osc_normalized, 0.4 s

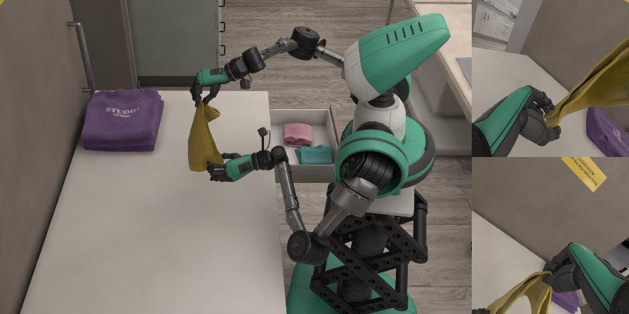R 581 42 1163, 34 9 -94, 90 24 35, 0, tips 16 37 125, 22 52 126, 3 50 126, -12 46 122, -28 48 109. L 529 62 947, 86 -38 -34, -41 -91 0, 34, tips 15 -21 124, 21 -69 125, 4 -70 125, -12 -71 122, -28 -90 109. Base. Camera 134 1310 2139, 19 -72 -67, -97 -26 1

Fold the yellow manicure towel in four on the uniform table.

[0.000, 0.000, 0.000, 0.000, 0.000, 0.000, 1.00, 0.000, 0.000, 0.000, 0.000, 0.000, 0.000, 0.000, 0.000, 0.000, 0.000, 0.000, 0.000, 0.000, 0.000, 0.000, 0.000, 0.000, 0.000, 0.000, 0.000, 0.000, 0.52, 0.000, -0.018, 0.000, -0.001, 0.033, 0.000, 0.000, 0.039, 0.000, 0.000, 0.039, 0.000, 0.000, 0.000, 0.000, 0.000, 0.000, 0.000]
